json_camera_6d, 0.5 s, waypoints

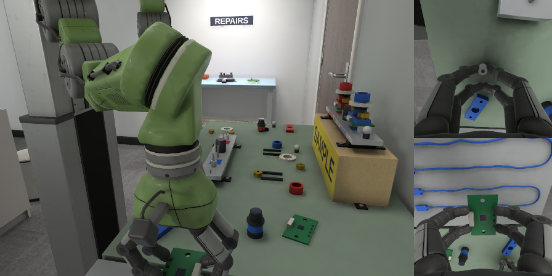R -33 174 362, 2 94 33, -97 -6 22, 38, tips 18 -29 132, 18 24 129, -18 29 131, -18 -29 131. L -55 139 669, 2 95 32, 99 4 -16, 9, tips 19 12 146, 18 -13 146, -18 -5 143, -18 6 143. Base. Camera 366, -2 -95 -33
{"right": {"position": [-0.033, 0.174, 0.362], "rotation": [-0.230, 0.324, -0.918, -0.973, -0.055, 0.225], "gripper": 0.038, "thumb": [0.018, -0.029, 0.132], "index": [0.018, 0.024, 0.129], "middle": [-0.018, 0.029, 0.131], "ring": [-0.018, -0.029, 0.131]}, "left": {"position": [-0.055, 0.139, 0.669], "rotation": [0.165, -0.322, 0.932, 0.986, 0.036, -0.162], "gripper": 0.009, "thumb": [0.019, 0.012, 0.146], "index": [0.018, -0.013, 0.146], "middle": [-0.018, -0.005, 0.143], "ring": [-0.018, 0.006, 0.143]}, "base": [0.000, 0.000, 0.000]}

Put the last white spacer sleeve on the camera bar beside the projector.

{"right": {"position": [-0.033, 0.174, 0.363], "rotation": [-0.230, 0.323, -0.918, -0.973, -0.055, 0.225], "gripper": 0.037, "thumb": [0.018, -0.029, 0.132], "index": [0.018, 0.024, 0.129], "middle": [-0.018, 0.024, 0.129], "ring": [-0.018, -0.024, 0.130]}, "left": {"position": [-0.044, 0.070, 0.672], "rotation": [0.165, -0.321, 0.933, 0.986, 0.035, -0.163], "gripper": 0.000, "thumb": [0.019, 0.002, 0.142], "index": [0.018, 0.001, 0.140], "middle": [-0.018, 0.001, 0.140], "ring": [-0.018, -0.001, 0.140]}, "base": [0.000, 0.000, 0.000]}
